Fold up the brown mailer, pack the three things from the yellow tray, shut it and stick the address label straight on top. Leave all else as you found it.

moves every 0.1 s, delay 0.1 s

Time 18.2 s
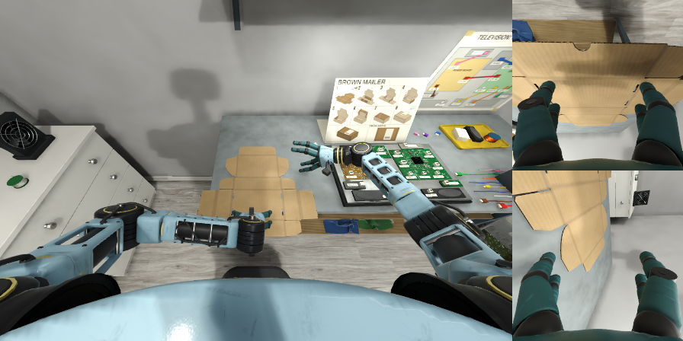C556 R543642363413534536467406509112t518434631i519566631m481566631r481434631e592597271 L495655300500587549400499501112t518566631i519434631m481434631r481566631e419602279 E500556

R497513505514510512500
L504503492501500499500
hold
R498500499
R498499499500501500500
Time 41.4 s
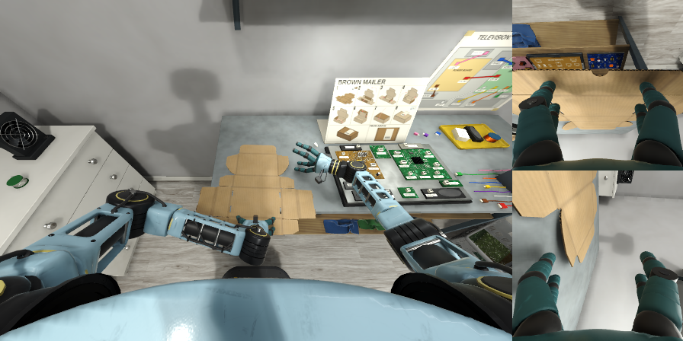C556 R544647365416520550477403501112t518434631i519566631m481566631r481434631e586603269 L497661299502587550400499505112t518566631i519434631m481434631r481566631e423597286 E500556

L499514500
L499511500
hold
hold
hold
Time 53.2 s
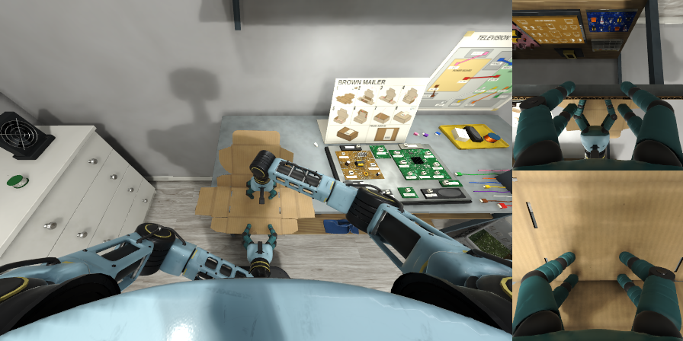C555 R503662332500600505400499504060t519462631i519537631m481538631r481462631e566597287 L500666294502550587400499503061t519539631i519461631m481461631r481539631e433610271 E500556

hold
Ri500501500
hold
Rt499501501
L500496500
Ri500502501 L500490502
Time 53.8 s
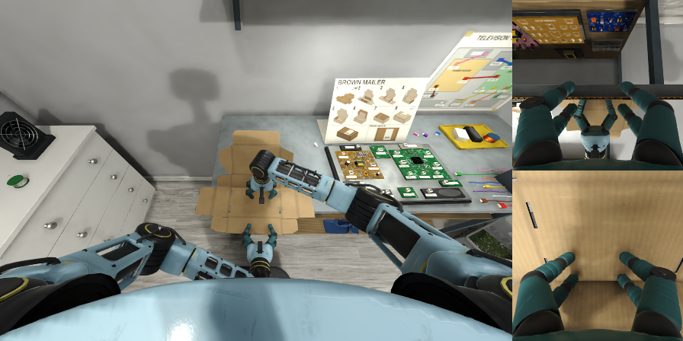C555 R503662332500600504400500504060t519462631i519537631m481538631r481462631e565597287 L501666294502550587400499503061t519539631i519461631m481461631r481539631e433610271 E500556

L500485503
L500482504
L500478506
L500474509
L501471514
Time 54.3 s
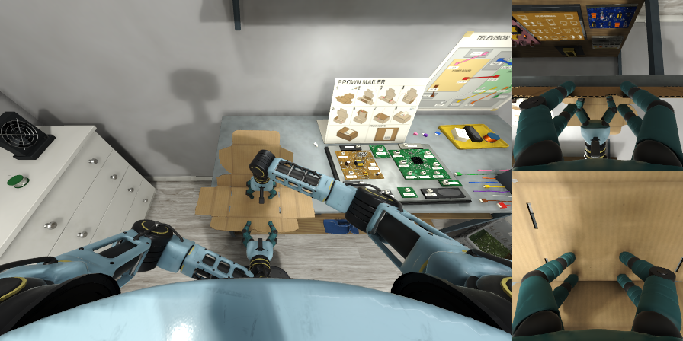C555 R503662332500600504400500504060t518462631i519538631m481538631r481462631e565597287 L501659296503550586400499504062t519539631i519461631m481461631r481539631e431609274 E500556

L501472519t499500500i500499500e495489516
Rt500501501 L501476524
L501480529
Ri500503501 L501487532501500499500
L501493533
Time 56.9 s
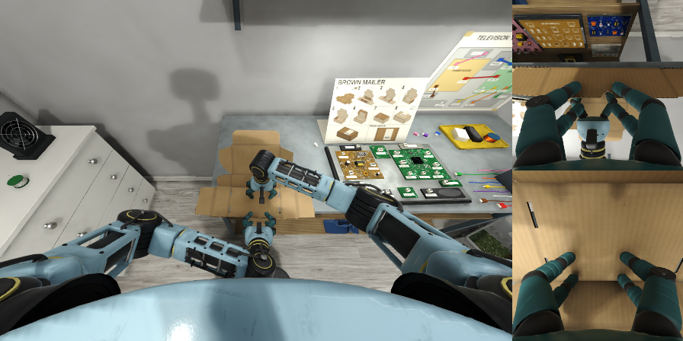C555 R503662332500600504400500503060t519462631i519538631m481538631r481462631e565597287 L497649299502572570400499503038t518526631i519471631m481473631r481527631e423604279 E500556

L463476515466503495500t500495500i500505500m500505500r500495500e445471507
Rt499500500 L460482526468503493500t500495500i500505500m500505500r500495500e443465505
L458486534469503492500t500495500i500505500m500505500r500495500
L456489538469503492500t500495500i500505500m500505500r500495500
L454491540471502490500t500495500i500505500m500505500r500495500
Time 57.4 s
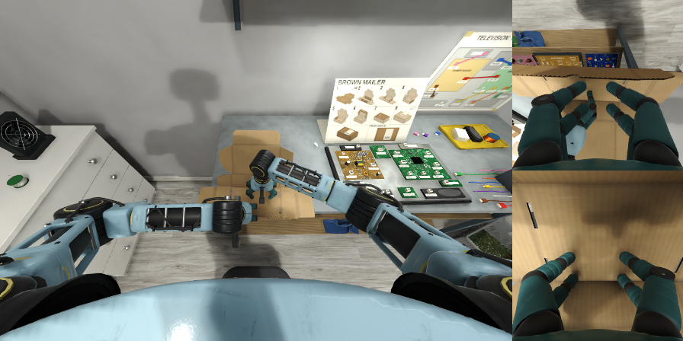C555 R503662332500600504400500503060t518462631i519538631m481538631r481462631e566597287 L482643308509595531400508506023t518518631i519478631m481480631r481519631e401591281 E500556

L452492541478502486500t500495500i500505500m500505500r500495500
Rt500500501 L450494542485502483500t500495500i500505500m500505500r500495500
L448497541489502481500t500495500i500505500m500505500r500495500
Ri500504500 L448499541492502480500t500497500i500505500m500505500r500495500
L450503541493501479500i500505500
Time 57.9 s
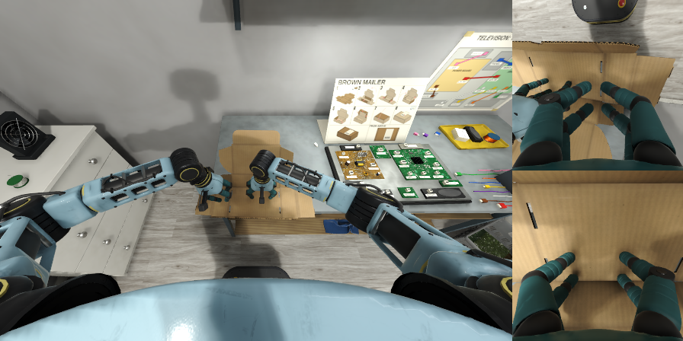C556 R503662332500600504400500504060t518461631i519537631m481538631r481462631e566597287 L463641323531595506405530505009t518510631i519485631m481488631r481512631e387580274 E500556

L453506541494501478500t500493497i500511496m500510496r500490496
L457510539497500475500t501500500i500502500m500501500r500499500
L462513538501500473500t500502501i500500501
Ri500505501 L470515537504499471500
L480517537505498472500
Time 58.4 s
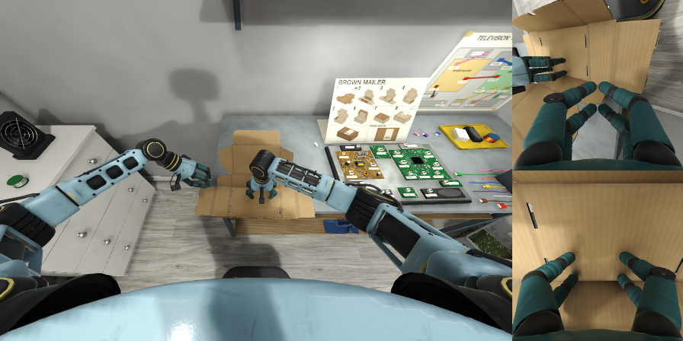C556 R503662332500600504400500503060t518462631i519537631m481538631r481462631e566597287 L447645340561579500421561504004t518510631i519490631m481491631r481509631e386581271 E500556

L494518537505498478500
L508518537503499486500
Rt500501500 L522520535502500491500
L532523530501500494500
L539528522
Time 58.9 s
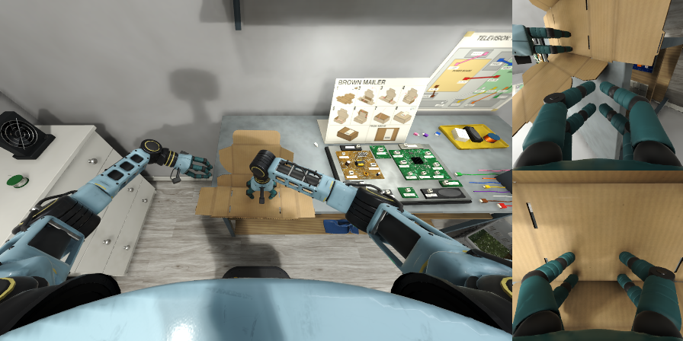C556 R503662332500600504400500503060t519462631i519537631m481538631r481462631e566597286 L450652354578562504438578505005t518510631i519489632m481490631r481510631e401590281 E500556

Ri500506500 L540529510
Rt500501501 L529521492
L516511475e484508480
L506503464e467504469
L502499458
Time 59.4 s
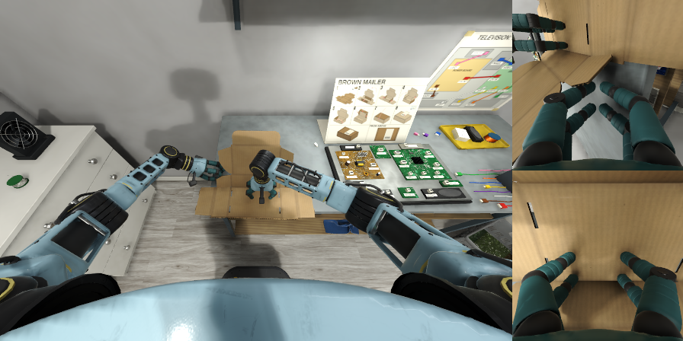C556 R503662332500600504400500503061t519462631i519539631m481538631r481462631e566597286 L459660351578562504438578506005t518510631i519489632m481490631r481510631e405593280 E500556

L501498456i500501499
Ri500504501 L502496457
L507490457
L515485459
L526482466
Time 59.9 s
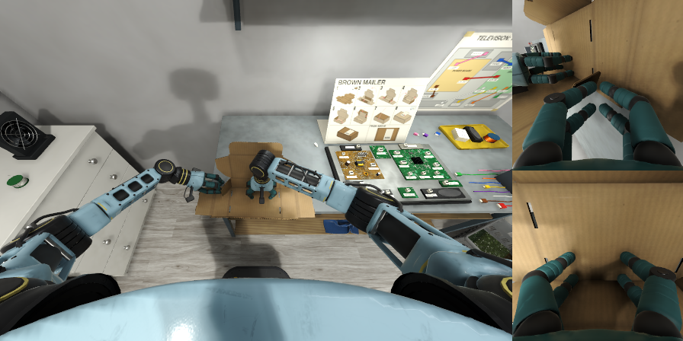C556 R503662332500600504400500503061t519462631i519539631m481538631r481462631e566597287 L461658335578562505437578506003t518510631i519491630m481490631r481510631e391592267 E500556

L534483476
L537488486500501502500i500499501
Rt500502500 L536493495500501504500
Ri500504500 L534498503500500506500e512501518
L530501506499500507500
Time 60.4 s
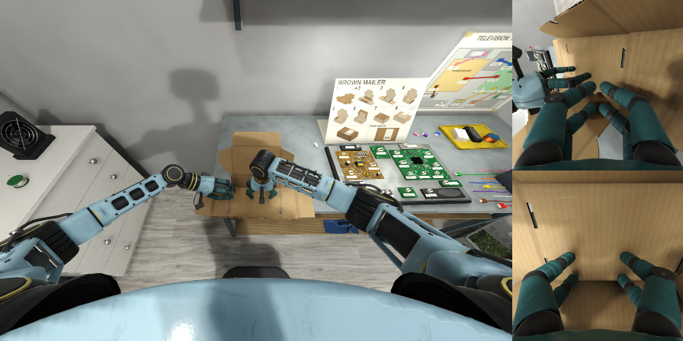C555 R503662332500600504400500503061t519462631i519539631m481538631r481462631e566597287 L474653329576565504435576506004t518510631i519490631m481491631r481510631e391591268 E500556

Ri500503500 L521502506m500498501
hold
hold
Ri500502501 L501500500
Lm500500499
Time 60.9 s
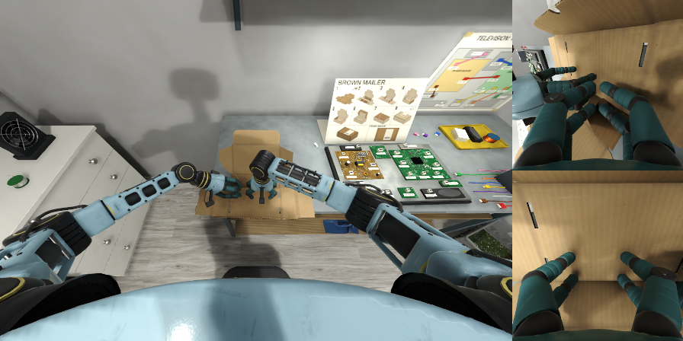C556 R503663332500600504400500503061t519462631i519539631m481538631r481462631e566597287 L479654330573568504431573505004t518510631i519490631m481490631r481510631e394592271 E500556

hold
Ri500502501
hold
L501500500
L502501500
Ri500501500
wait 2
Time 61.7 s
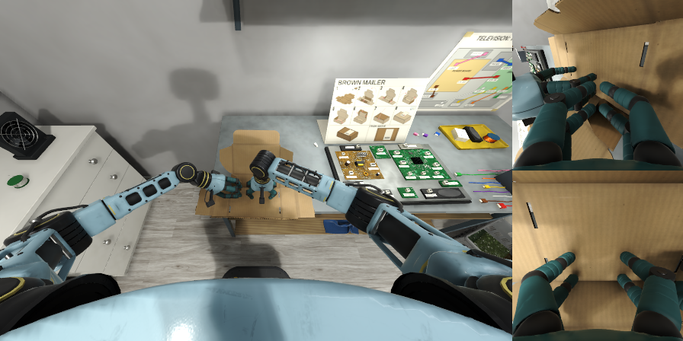C556 R503663332500600504400500503061t519462631i519539631m481538631r481462631e566597287 L479654330573568504431573505004t518510631i519490631m481490631r481510631e394592272 E500556

L486498497500500495500t500502500i500497500m500498501r500503500
L472497495501500491500t500514500i500486500m500486501r500516500
L461498496501500492500t500525500i500474500m500474501r500532499
L458500500t500524500i500476500m500472499r500526500
Ri500500501 L458501501m500481498r500515499
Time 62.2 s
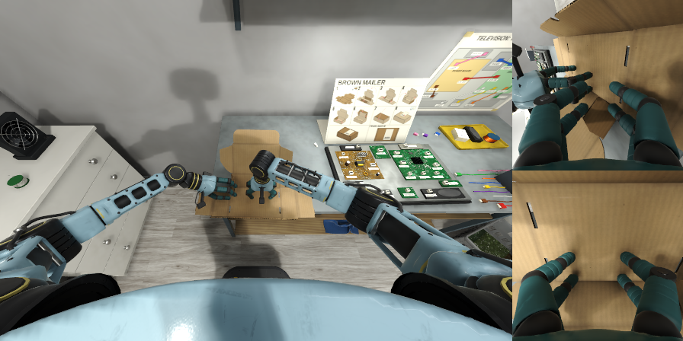C555 R503663332500600504400500503061t519462631i519539631m481538631r481462631e566597287 L469654329578563504437578506047t518532632i519470632m481469632r481534631e390591266 E500556

L458502498499500498500m500493499r500504500
L459502488496502494500
L462501476493504489500
L469499461494504488500
L476496448496503489500e478484469
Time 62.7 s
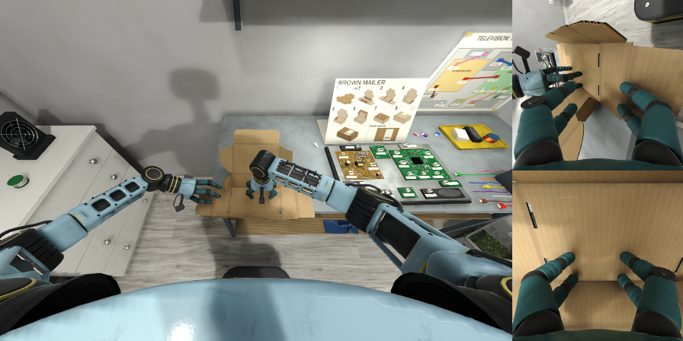C556 R503663332500600504400500503061t519461631i519538631m481538631r481462631e566597286 L453654323583555499445583503060t518538631i519463631m481462631r481538631e385589260 E500556

L487492440498501491500
Rt499503501 L497489438500500493500
L509489445504498493500
L519491455507496494500
L527498472506497495500
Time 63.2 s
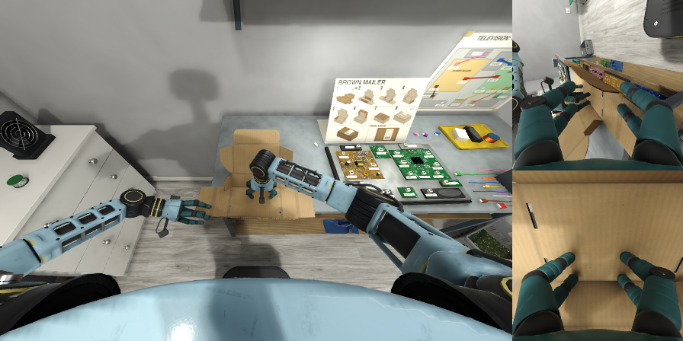C555 R504662332500600504400500504061t518462631i519538631m481538631r481462631e566597287 L452650302589546501454588504060t518538631i519463631m481462631r481538631e376578246 E500556

Rt500503500 L530505489504498497500
L526509507
L520509522
L512506535e515521520
Ri500499500 L508501542
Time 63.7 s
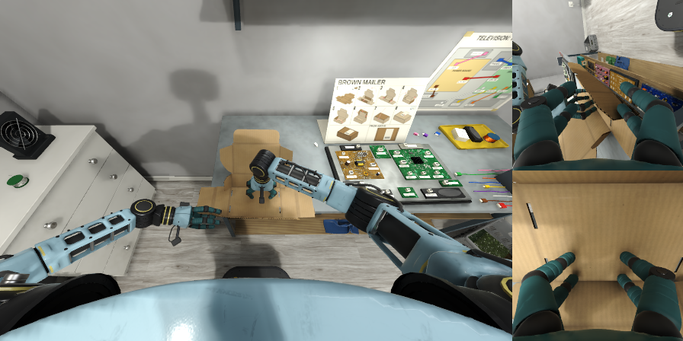C555 R503662332500600504400500504061t518462631i519539631m481538631r481462631e566597287 L461652304590544504456590507060t518538631i519463631m481462631r481538631e379585248 E500556

L509496544
L514492542
L523490535
Rt500504500 L531489526
L535491515500500503500
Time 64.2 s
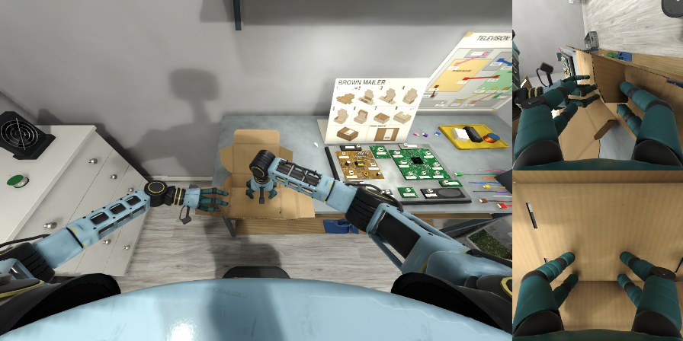C556 R503662332500600504400500504061t518461631i519538631m481538631r481462631e566597287 L467650319590544504456590507060t518539631i519463631m481462631r481538631e386591257 E500556

L535494506500499505500
L533497498500499507500t500499499
L530500494500499507500t500498499e503497512
L521501493500500506500e502497509
L509501496500500503500e500498505
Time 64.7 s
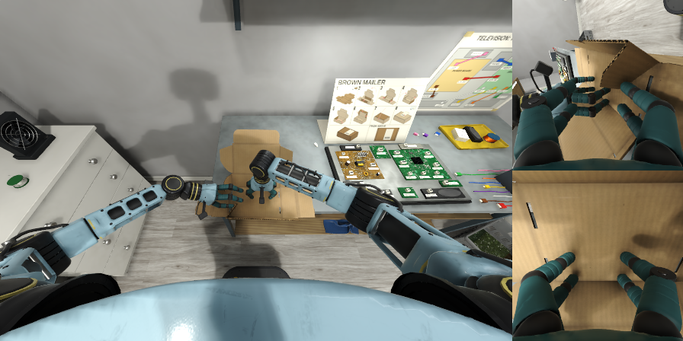C556 R503662332500600504400500503061t519462631i519539631m481538631r481462631e566597287 L480649319586551504449586506060t518538631i519463631m481462631r481538631e388592262 E500556

Rt500504501 L488499500500500497500
Ri500498501 L468499502500500492500
L454499498501500491500t500499501
L449500491
L452501483498501498500t500500501
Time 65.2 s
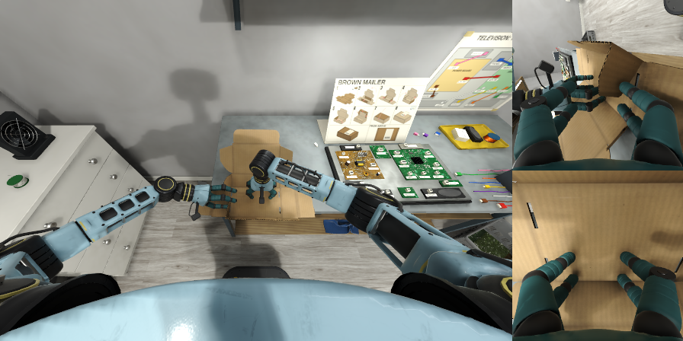C556 R503662332500600504400500503061t519462631i519538631m481538631r481462631e566597287 L468649319589545505455589506058t518537631i519463631m481462631r481538631e385590257 E500556

L458502475496503501500t500501500
Rt500504500i500498500 L465503469494504502500
L469505465494504502500e485479487
L471511464495503502500
L472517466
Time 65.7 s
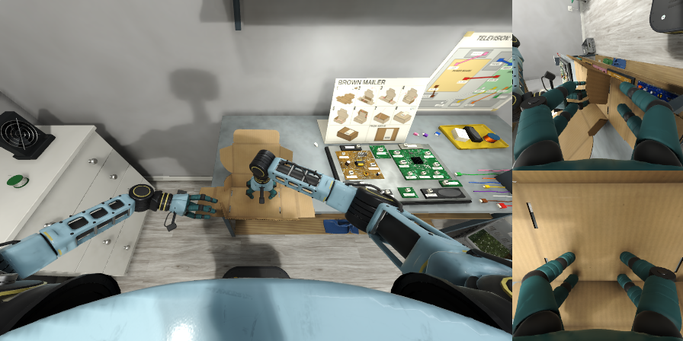C555 R503662332500600504400500503061t519462631i519539631m481538631r481462631e566597287 L453651307588547498453588503059t518538631i519463631m481462631r481538631e378582250 E500556

L477523475
L482525485
Ri500497500 L490522498
L495517508
L499510516
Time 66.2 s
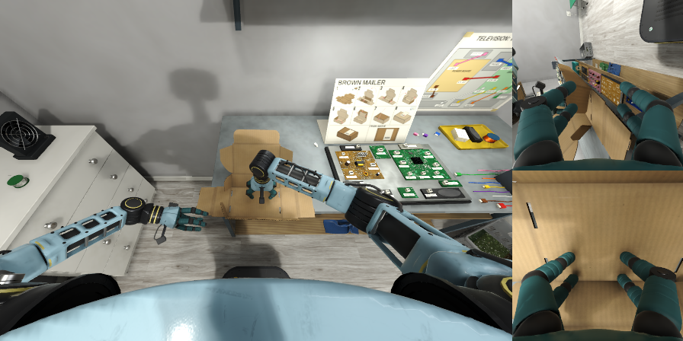C555 R503662332500600504400500503061t519462631i519538631m481538631r481462631e566597287 L446660302588547497453588502059t518538631i519463631m481462631r481538631e379584249 E500556

Rt500505500 L500503519
L501490515
Ri500497501 L502477508
L505464503
L510456500
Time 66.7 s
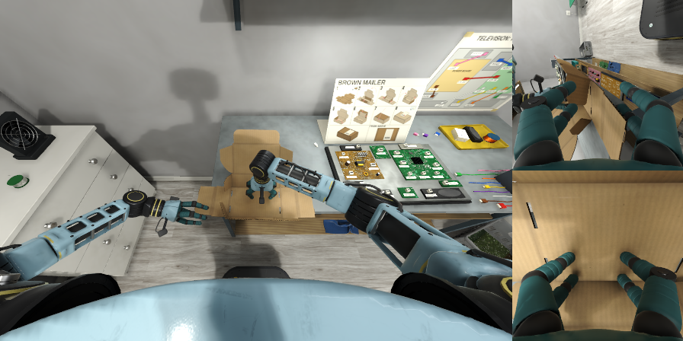C555 R503662332500600504400500503061t519462631i519538631m481538631r481462631e566597287 L446655307588548497452588502059t518538631i519463631m481462631r481538631e379584250 E500556

L517453500e486472499
L523454499
L530458499
L536462498r500497500
L542468499
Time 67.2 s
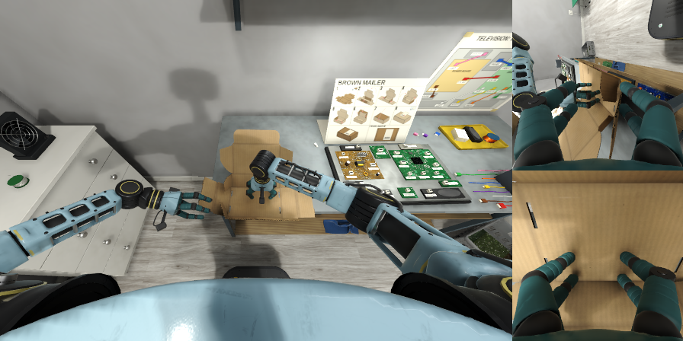C555 R503663332500600504400500503061t519462631i519538631m481538631r481462631e566597287 L455638307588548497452588502059t518538631i519463631m481462631r481540631e375574250 E500556

L545475499r500496499
Ri500496500 L545482499r500495499
L542489498
L530493499
L517497499
